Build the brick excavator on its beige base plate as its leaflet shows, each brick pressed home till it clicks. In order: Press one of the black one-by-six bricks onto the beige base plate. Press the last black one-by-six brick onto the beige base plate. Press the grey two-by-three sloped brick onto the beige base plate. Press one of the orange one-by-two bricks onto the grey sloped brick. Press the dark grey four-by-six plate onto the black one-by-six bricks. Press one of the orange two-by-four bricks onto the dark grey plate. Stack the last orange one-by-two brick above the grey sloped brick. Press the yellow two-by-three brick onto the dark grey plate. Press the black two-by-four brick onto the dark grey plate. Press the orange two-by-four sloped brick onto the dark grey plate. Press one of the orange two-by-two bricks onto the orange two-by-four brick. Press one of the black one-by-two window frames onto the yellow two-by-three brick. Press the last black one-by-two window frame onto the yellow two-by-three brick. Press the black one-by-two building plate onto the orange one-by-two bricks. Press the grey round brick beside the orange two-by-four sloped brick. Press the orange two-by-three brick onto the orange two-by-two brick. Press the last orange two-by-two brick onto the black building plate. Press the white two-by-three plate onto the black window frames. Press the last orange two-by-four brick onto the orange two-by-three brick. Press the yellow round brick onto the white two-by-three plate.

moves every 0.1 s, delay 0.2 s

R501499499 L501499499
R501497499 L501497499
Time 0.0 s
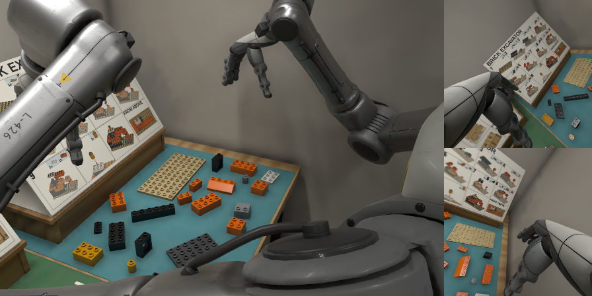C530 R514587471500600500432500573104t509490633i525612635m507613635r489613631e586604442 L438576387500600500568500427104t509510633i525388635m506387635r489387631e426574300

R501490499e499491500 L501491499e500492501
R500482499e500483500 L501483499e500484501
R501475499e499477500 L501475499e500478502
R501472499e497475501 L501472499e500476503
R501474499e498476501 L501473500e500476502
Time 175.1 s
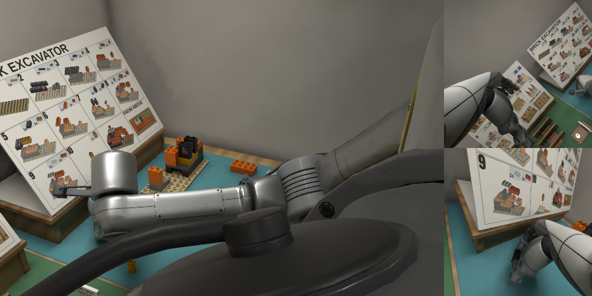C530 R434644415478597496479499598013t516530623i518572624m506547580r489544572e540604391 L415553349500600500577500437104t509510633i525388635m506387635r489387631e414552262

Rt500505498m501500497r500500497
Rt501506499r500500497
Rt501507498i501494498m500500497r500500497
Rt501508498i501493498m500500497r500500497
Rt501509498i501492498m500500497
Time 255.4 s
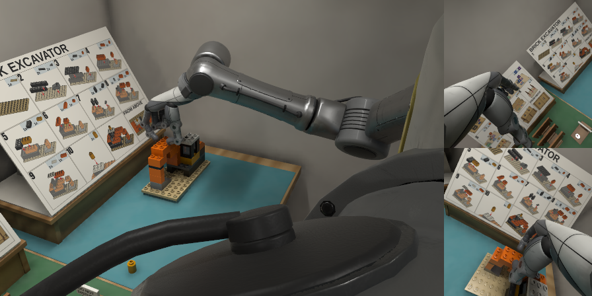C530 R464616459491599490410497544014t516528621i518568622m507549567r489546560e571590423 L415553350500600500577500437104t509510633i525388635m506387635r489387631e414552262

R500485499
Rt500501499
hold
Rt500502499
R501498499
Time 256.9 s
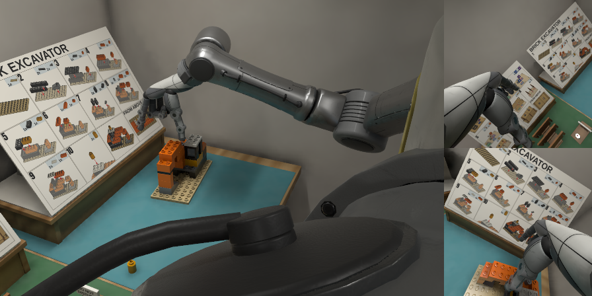C530 R464610459492599490410497544070t509493634i516611634m507548578r489543569e570587424 L415553350500600500577500437104t509510633i525388635m506387635r489387631e414552262

Rt500501500
R500496494501500500500t501506500i500496501
R500493487502501500500t501509500i500493501
R499493475502502500500t501510500i500490501
R498495464502502500500t502510500i500490500
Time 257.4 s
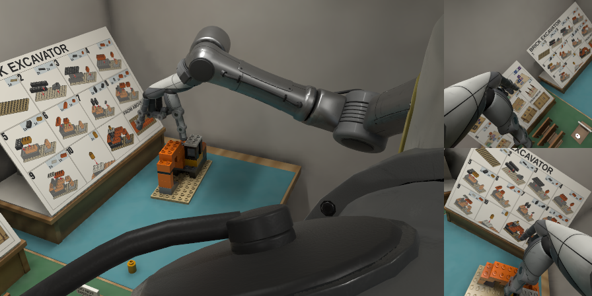C530 R464608457491599491410496544065t510497634i516607635m507547580r489543572e571588424 L415553350500600500577500437104t509510633i525388635m506387635r489387631e414552262

R497498454502502500500t502511501i500490500
R497501447502502500500t502511501i500490500
R497503443503502500500t502511500i500490500
R497505443503502500500t501509500i500490500
R496507444502502500500t501508500i500489500
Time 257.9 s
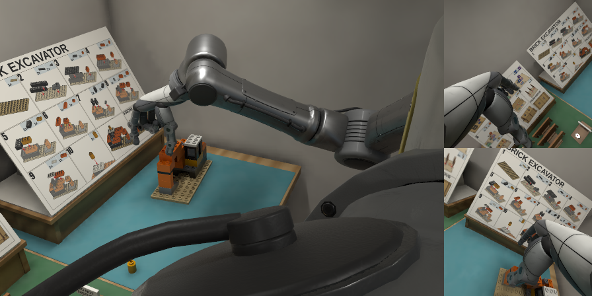C530 R462608432491599496412494548040t512513634i516591636m507547580r489543572e569597416 L415553350500600500577500437104t509510633i525388635m506387635r489387631e414552262

R496510444502502499500t501508500i500489500
R496513444502503499500t501507500i500495500
R496516446502503500500t500501500i500496500
R497521448503502500500t500501500
R498527452503502499500t500502499i501494499r500500499e494516473
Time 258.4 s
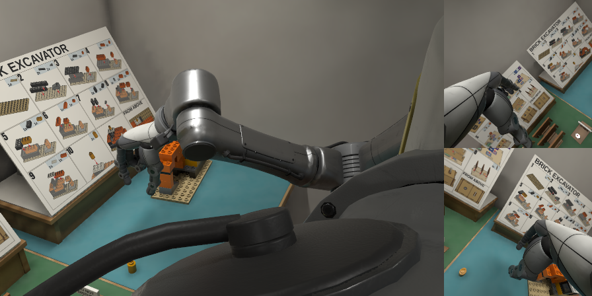C530 R459614403490600501415491552023t514524634i516579636m507547580r489543572e563607402 L415553350500600500577500437104t509510633i525388635m506387635r489387631e414552262

R498530462t500500499i500499500e499513477
R499531474501501500500t500501500e503511481
R500527486e506508488
R501521494
R501513499500500500500
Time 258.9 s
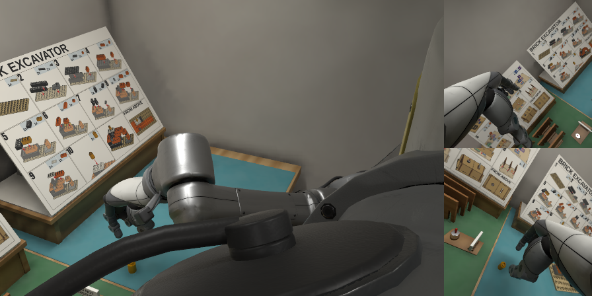C530 R458630385491599505416490554021t514524634i516576636m507547580r489543571e563614390 L415553349500600500577500437104t509510633i525388635m506387635r489387631e414552262

R501508500
hold
hold
R502505499i500498500
R503511498t501504500i500495500
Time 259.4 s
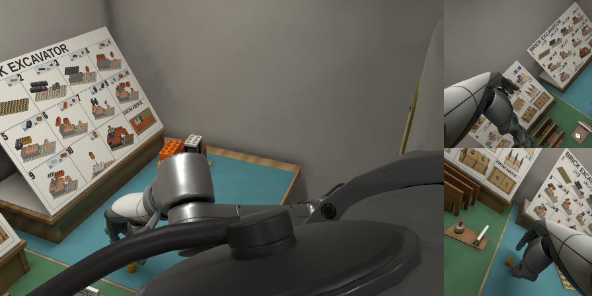C530 R458634385492600505416490554021t514525634i516577636m507547580r489543571e564615389 L415553349500600500577500437104t509510633i525388635m506387635r489387631e414552262

R502512498t501505500i500494500
R502510499i500494500
R501508500t501504500i500494500
R501506500t500504500i500494500
R501502500i501493500
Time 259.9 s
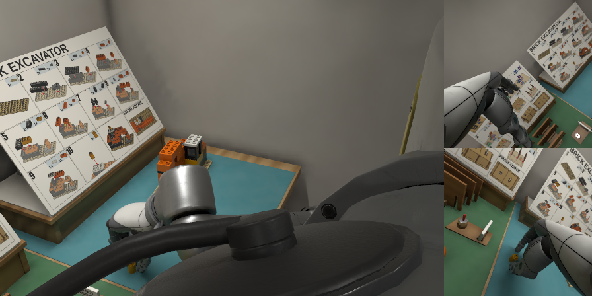C530 R458639384492600505416490554012t515530634i517569636m507547580r489543571e567616388 L415553349500600500577500437104t509510633i525388635m506387635r489387631e414552262

Rt501504500i501493500
Rt501504500i501493499
Rt500499500i500496499
Rt500505498i501493497m500500499
Rt501512496i502488495m500500497r500500497
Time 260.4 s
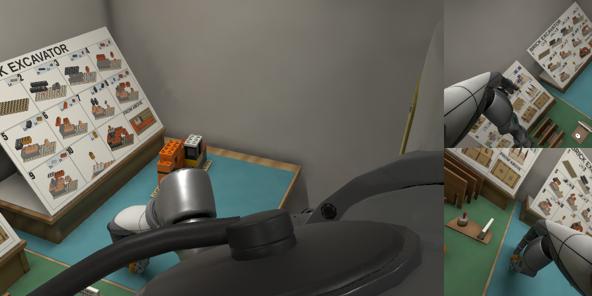C530 R458640384492599505416490554005t516533635i517562636m507547580r489543571e567616387 L415553349500600500577500437104t509510633i525388635m506387635r489387631e414552262

Rt502518495i503485495m500500496
Rt501516495r500500497
R501498500t501515496i502486495m500500497r500500497
R501492500t501514496i502485494m500500497r500500497
R501485501500501501500t501514496m500500497r500500497
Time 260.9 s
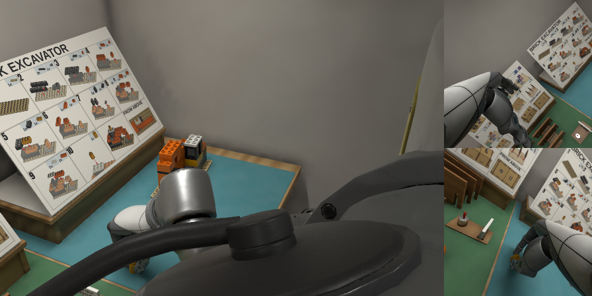C530 R458640384492599505416490554003t516535634i518561636m507547576r489543567e567616387 L415553349500600500577500437104t509510633i525388635m506387635r489387631e414552262

R502477505501502500500t501515496m500500497r500501497e492495507
R504470510501502499500t501515496m500500497r500501497e491492511
R508466523500503499500t501515495m500500497r500501497e493490516
R511465535500505499500t502515495m500500497r500501498e497489520
R513470543500506499500t502515495m500501497e501488523
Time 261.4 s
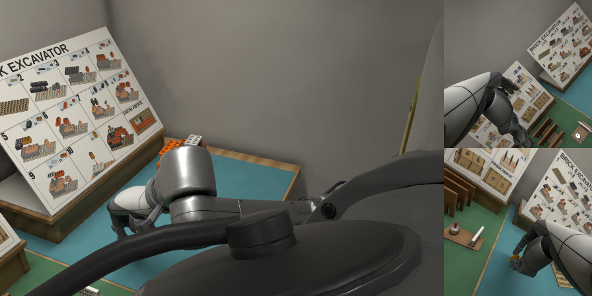C530 R460627390492599506418490557003t516535634i519560636m507547571r489544562e564614392 L415553349500600500577500437104t509510633i525388635m506387635r489387631e414552262

R514475547500505499500t502514496i501485494r500502499
R515480549500505499500
R516483551500506499500
R516486552501505499500
R516489552501505499500e513485523
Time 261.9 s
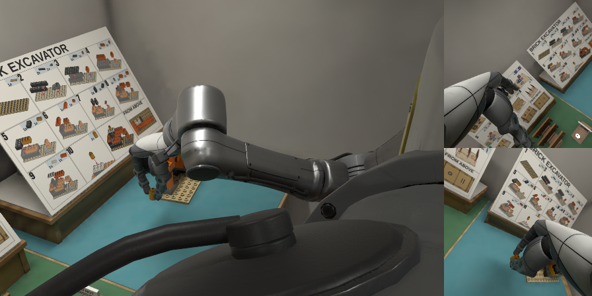C530 R467615415494600506424491565004t516535634i518560636m507548568r489547560e568607403 L415553350500600500577500437104t509510633i525388635m506387635r489387631e414552262

R516491553501506499500
R516492553500506499500
R516494552500505499500
R516496552501505499500
R516497552501506499500
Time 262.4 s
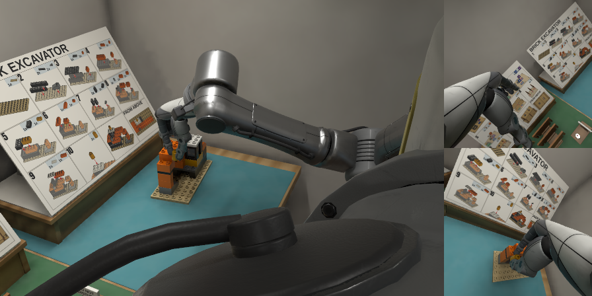C530 R476611444497600506431493572004t516535634i518560636m507548568r489547560e575600414 L415553350500600500577500437104t509510633i525388635m506387635r489387631e414552262

R516498551501506500500
R513501544500506500500
R510503533501506499500e502491508
R506506518
R503509505
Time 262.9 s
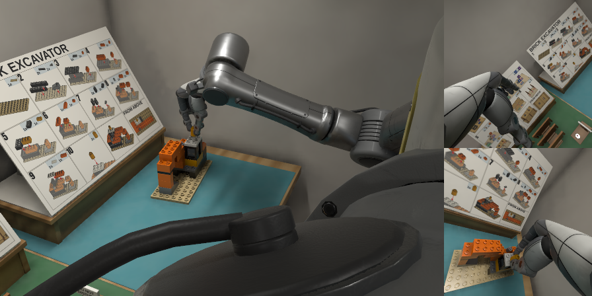C530 R484611469500600507439494579004t516535634i518560636m507548568r489547560e578594420 L415553350500600500577500437104t509510633i525388635m506387635r489387631e414552262

R501507499
hold
hold
hold
hold
hold
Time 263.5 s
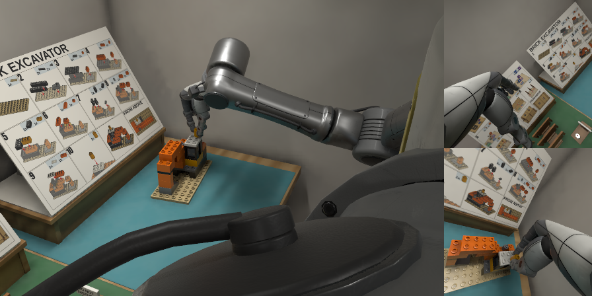C530 R484614470500600508439494579004t516535634i518560636m507548568r489547560e579594420 L415553350500600500577500437104t509510633i525388635m506387635r489387631e414552262

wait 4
R499499498500500499500
R498500498501500497500
R498501499
hold
R501501499
R501501499
